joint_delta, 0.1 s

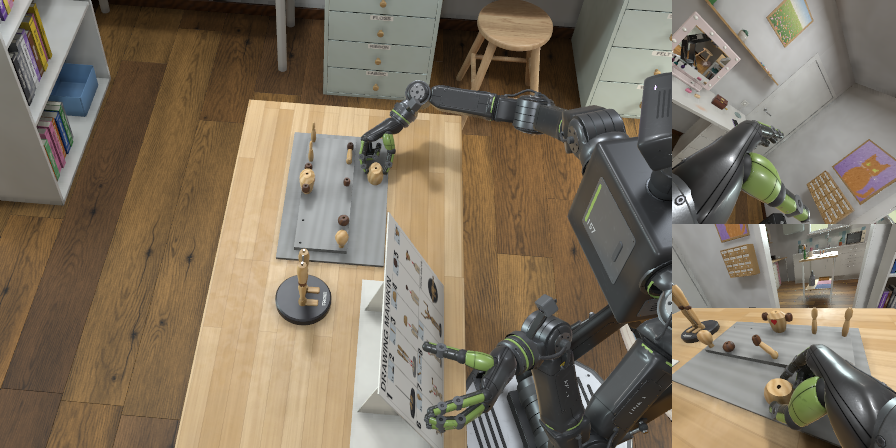R joints -5 53 18 66 105 -61 -17, 425 -514 34, 16 68 -71, 97 -24 0, 20, tips 15 21 124, 15 68 125, 7 43 71, -10 40 63, -21 39 57. L joints 44 26 -10 127 -14 -83 113, 555 303 486, 98 -22 2, -22 -97 -9, 96, tips 15 12 123, 21 -106 124, 4 -106 125, -13 -107 122, -28 -104 102. Torso joints 475. Base. Camera 839 824 1599, -14 -60 -79, -98 20 3

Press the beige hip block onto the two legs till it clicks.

R490509509519501500519485t501515497i502487497m500500498r500500498l500500498 B500500500
